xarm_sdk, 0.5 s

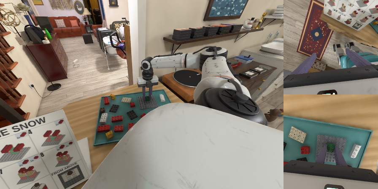R 355 -575 34, -1 -1 -100, -75 -66 1, 30. L 268 259 382, 0 0 -100, 0 -100 0, 128. Base. Head -60 40. Camera 111 -73 534, 38 -66 -64, -87 -50 0
right.set_servo_cartesian([355.4, -574.6, 33.7, 179.4, -0.1, -48.7])
right.set_gripper_position(201)
left.set_servo_cartesian([268.1, 259.2, 382.4, 179.9, 0.0, 0.0])
left.set_gripper_position(850)
base.move(0.0, 0.0, 0.0)
head.move(-60.2, 40.2)

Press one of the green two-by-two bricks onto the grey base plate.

right.set_servo_cartesian([355.4, -574.6, 29.9, 179.5, 0.0, -48.7])
right.set_gripper_position(131)
left.set_servo_cartesian([268.5, 258.7, 382.0, 180.0, 0.0, 0.0])
base.move(-0.2, 0.0, 0.0)
head.move(-60.1, 40.2)
